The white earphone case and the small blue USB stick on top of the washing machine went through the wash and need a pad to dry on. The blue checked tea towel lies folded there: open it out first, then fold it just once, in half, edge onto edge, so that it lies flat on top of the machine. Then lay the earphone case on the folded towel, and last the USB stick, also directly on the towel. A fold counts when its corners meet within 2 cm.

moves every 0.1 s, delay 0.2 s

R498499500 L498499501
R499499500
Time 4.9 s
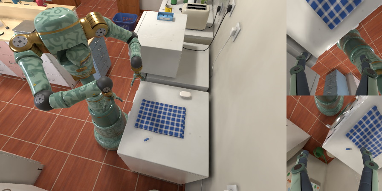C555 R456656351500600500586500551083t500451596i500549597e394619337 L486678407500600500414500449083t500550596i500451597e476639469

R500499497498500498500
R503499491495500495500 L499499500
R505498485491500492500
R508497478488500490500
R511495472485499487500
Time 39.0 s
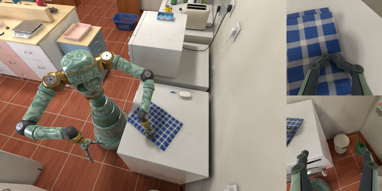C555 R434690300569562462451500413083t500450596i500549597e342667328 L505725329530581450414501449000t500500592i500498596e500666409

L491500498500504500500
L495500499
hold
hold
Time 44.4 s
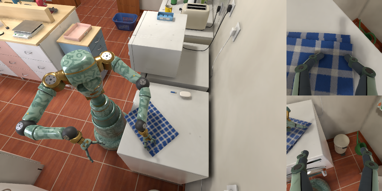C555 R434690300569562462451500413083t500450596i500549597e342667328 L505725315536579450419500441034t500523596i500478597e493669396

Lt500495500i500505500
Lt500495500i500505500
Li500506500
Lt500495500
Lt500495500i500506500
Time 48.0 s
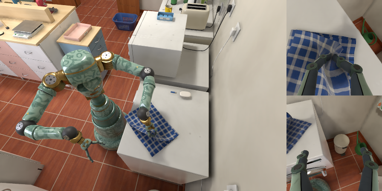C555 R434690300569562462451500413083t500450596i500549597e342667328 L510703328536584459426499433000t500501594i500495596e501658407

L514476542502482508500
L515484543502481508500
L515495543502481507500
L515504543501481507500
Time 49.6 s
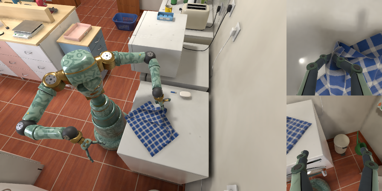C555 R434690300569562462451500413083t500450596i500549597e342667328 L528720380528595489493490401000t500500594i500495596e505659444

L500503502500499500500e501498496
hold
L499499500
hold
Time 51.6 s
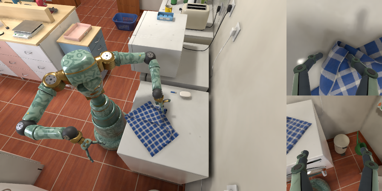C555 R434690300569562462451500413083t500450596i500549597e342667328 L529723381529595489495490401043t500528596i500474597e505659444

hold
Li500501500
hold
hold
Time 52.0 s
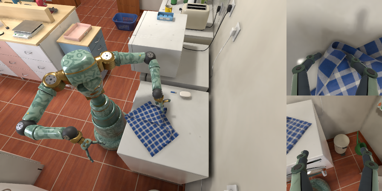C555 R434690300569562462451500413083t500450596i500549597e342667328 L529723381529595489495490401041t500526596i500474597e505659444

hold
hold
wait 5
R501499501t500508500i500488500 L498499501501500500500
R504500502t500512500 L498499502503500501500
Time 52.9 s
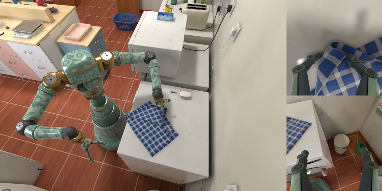C555 R434690300569562462451500413083t500450596i500549597e342667328 L529723381529595489495490401041t500526596i500474597e505659444

R509500504t500511500i500489500 L499499503505499502500
R514501506t500509499i500490499 L499499504507499503500
R519502507t500507500i500489500 L499498506509499504500
R523503508499500500500t500506500i500489500 L500498507510498505500
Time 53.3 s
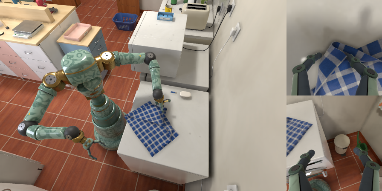C555 R437690301569562462451500413064t500462597i500537597e344668327 L529723382527596494496495400041t500526596i500474597e505659443

R527504510t500505500i500488500 L500497508510498506500
R530504511500501500500t500506500i500495500 L500497509510497507500
R533506512t500507500i500495500 L501496509509497508500
R534508512500501500500t500508500i500496500 L502496510508497509500
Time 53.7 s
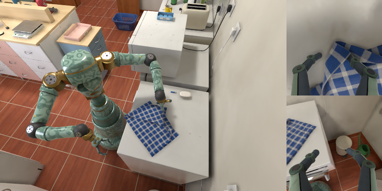C555 R448692305569561461451500413043t500470597i500524597e354671325 L529723385519598509498509400041t500526596i500475597e505659439

R535510512t500504500 L502495511506496510500
R535511512500501500500t500505500 L502494512505496510500
R534513512t500508498i500488496 L502495512504496509500
R534515512t500503500i500500499 L502495512503497507500
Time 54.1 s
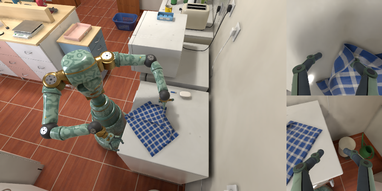C555 R463696309568562461450500413032t500477597i500520597e369675326 L530721389504598520501520402041t500526596i500475597e505659437

R534516512500501500500i500502500 L502495513502498505500
R533517512 L501495514
R531518511 L501494512498499502500
R529518510500501499500 L500493509495499502500
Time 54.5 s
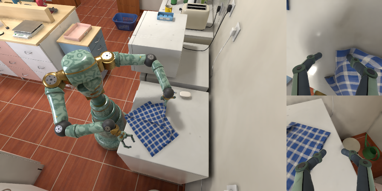C555 R479703314567562460449500414026t500481596i500518596e384678330 L531720394494597524503524403041t500526596i500475597e505659438

R526517509 L500493503492498503500
R523515508 L499492499489498504500
R519513507 L499492498488498505500
R516511507499501500500 L498493497489498505500
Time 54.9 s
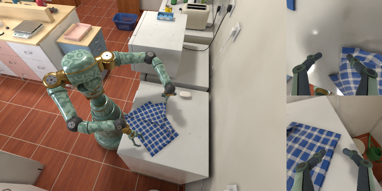C555 R491710318567562459448500415028t500481597i500519597e397681337 L532717397490598515504515401041t500526596i500475597e505658443

R512508505 L498494497492498504500
R507505503500500500500 L499496498494498503500
R502502502
L498498500499500500500
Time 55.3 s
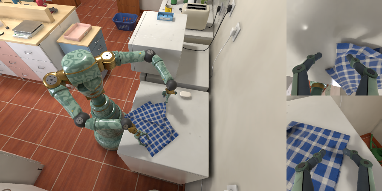C555 R498715320567561458447499415028t500481597i500519597e406681343 L532715395483599501506502400041t500526596i500475597e504657446

hold
R498499500
L499499501
Lt500495500i500505500
R499501500 L498501500
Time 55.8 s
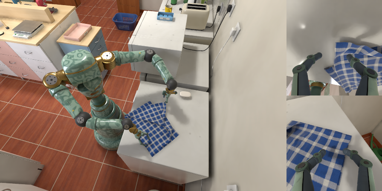C555 R499716321567562458448500415028t500481597i500519597e407681344 L531715395482598499507500400041t500526596i500475597e504657447

R500503498 L496504498t500499500i500501500
R502507496 L495508495t500489497i500517495
R504509495 L495510493t500499500i500502500
R505511495e515493511 L495512493t500489497i500516495
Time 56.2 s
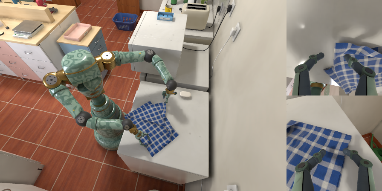C555 R499717320567562458448500415028t500481597i500519597e408681345 L531716395482598499507500400033t500522596i500478597e504657447

R504511495 L495513495t500504502i500494502
R503509495 L496512497t500504501
R502509496 L497510499
R501506498 L498507500
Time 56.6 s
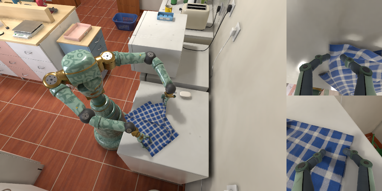C555 R502722317567562458448500415028t500481597i500519597e413680349 L530722392482598499507500400019t500517596i500487595e505659444

R499503500 L498504500
hold
hold
hold
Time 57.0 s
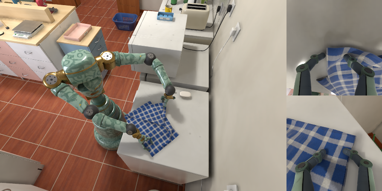C555 R504725316567562458448500415028t500481597i500519597e417679354 L529725392482598499507500400030t500521596i500480597e505660443

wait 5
R497499501 L498500501
L498501501
R497499502 L498501501
R497499502t500505500i500495500 L499501500t500495500i500505500
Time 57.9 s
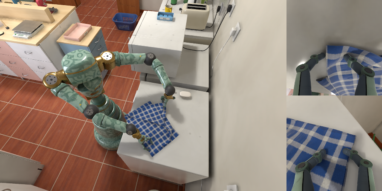C555 R504725316567562458448500415028t500481597i500519597e418679355 L529725392482598499507500400030t500521596i500480597e505660443

R497500501
Rt500506500
Rt500506500i500495500 Lt500495500i500505500
Rt500506500 Lt500495500i500505500
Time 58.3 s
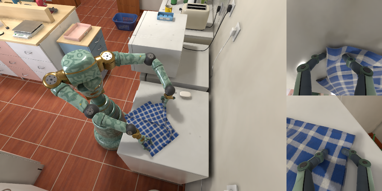C555 R504725316567561458448499415021t500484597i500517597e418679355 L529725392482598499507500400025t500518596i500482597e505660442

R497500502t500506500i500495500 Li500505500
Rt500506500i500495500 Lt500496500i500505500
Rt500506500i500495500 Lt500496500i500505500
Rt500506500i500494500 Lt500496500i500505500
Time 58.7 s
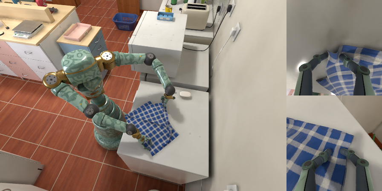C555 R503725316567561458448499415012t500491597i500514597e418679355 L529725392482598499507500400017t500513596i500485597e505660442

Rt500507499 Lt500496500i500501500
Rt500506499i500493499 Lt500496500
R498500501t500506499i500493499 L498501500t500496500
Ri500493499 Lt500496500
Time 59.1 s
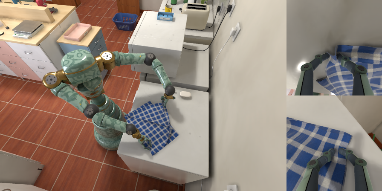C555 R503725316567561458448499415004t500497597i500512598e418679355 L529725392482598499507500400010t500508596i500487597e505660442

Ri500493500 Lt500496501
Ri500493499 Lt500496501
Ri500492499 Lt500496500
R497499502i500492499 Lt500496500
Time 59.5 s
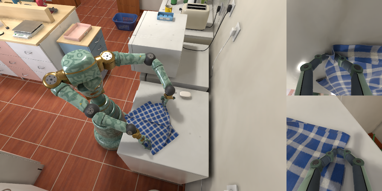C555 R504725316567561458448499415000t500501597i500509598e419678356 L529725391482598499507500400005t500503596i500487597e505660442

Ri500492499 Lt500490494i500518492
R497500501i500491498 Lt500478481i500535473
Rt500513492i500478487 Lt500472466i500541451
Rt500526478i500463464 Li500540451
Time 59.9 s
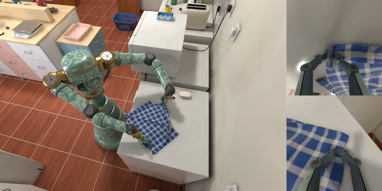C555 R504725316567561458448499415000t500500597i500507599e418679355 L529725392482598499507500400000t500498595i500488596e505660442

Rt500532461i500462439 Li500540452
R497499502t500531462i500462437 L499500500t500474469i500540453
Rt500528466
Ri500461439
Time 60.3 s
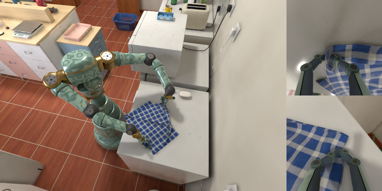C555 R504725316567561458448499415000t500505594i500506598e418678355 L529726392482598499507500400000t500497594i500488595e505661442

Rt500527468i500460440 L498500501
L498501501
R497500501
hold
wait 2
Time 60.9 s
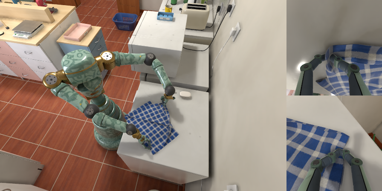C555 R504725316567561458448499415000t500506593i500507597e418678355 L529726392482598499507500400000t500497593i500488595e505660442

hold
hold
L498500500
hold
hold
R497499501
L499501501
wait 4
R497500502 L498500500
hold
hold
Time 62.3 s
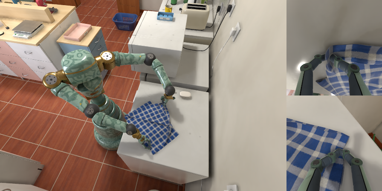C555 R504725316567562458448500415000t500506593i500507597e419678356 L529726392482598499507500400000t500497593i500488595e505661442

hold
R497499501 L499501501
hold
R497500501
L499500501
hold
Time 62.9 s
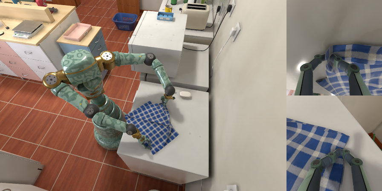C555 R504725316567561458448499415000t500506593i500507597e418678356 L529726392482598499507500400000t500497593i500488595e505661442

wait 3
R497498501
hold
R498499501
hold
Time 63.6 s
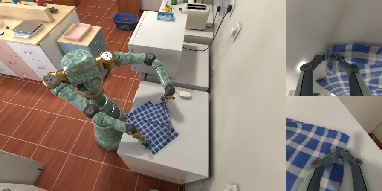C555 R504725316567562458448499415000t500506593i500507597e418678356 L529726392482598499507500400000t500497593i500488595e505661442

hold
L498500500
hold
hold
hold
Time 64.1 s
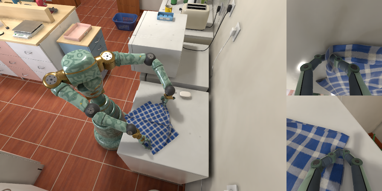C555 R504725316567562458448500415000t500506593i500507597e419678356 L529726392482598499507500400000t500497593i500488595e505661442

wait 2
Rt500524473i500460448
Rt500510490i500468473
Rt500489501i500489493
Rt500474503i500513499
Ri500516499
Ri500520500
Ri500516500
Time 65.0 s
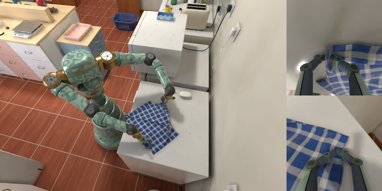C555 R504725316567562458448500415000t500495594i500505596e419678356 L529726392482598499507500400000t500497593i500488595e505661442

R497498501i500511500
Ri500507500
Rt500507498i500491499
Rt500518494i500471492
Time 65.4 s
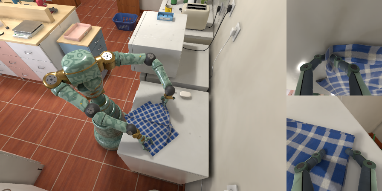C555 R504725316567562458448500415034t500480596i500525596e419678356 L529726392482598499507500400000t500497593i500488595e505661442

Rt500529485i500457476
Rt500493502i500503502
hold
hold
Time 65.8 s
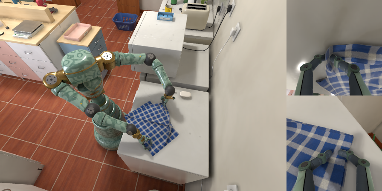C555 R504725316567562458448500415000t500496591i500503590e419678356 L529726392482598499507500400000t500497593i500488595e505661442

hold
Ri500505501
Ri500504500
hold
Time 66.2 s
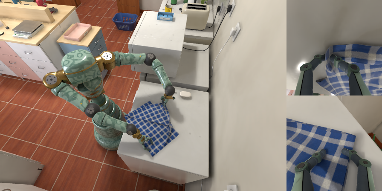C555 R504725316567562458448500415027t500480596i500518596e419678356 L529726392482598499507500400000t500497593i500488595e505661442

Ri500503500
hold
Ri500502501
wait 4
R496499502498500501500
R496499502496501503500
R496499502495501503500i500501500
